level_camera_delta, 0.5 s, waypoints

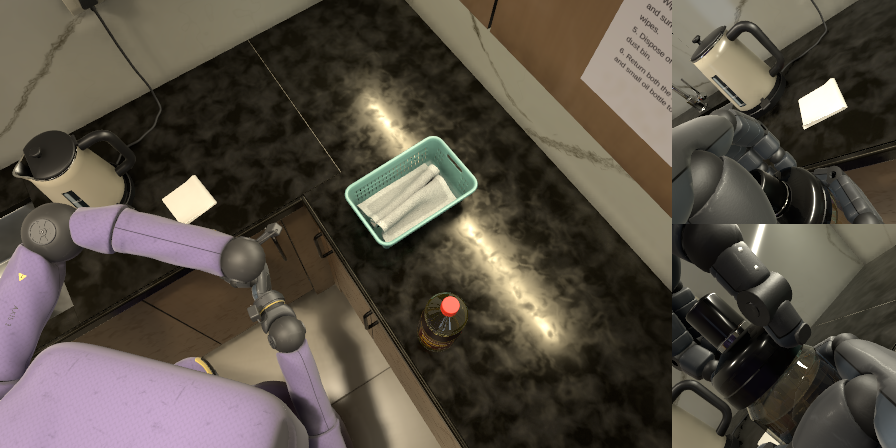R -312 994 332, -94 6 34, 34 1 94, 17, tips 16 18 105, 26 51 105, 7 51 105. L -283 939 322, 1 100 1, 85 -1 -53, 46, tips 17 -7 106, 26 -69 107, 7 -69 107. Camera 1108, -8 92 38, 100 8 0

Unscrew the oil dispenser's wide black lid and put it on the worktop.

R500500499501501500486t500519496i500484493m500494499 L499500499499443501485t502462490i500526491m500515497
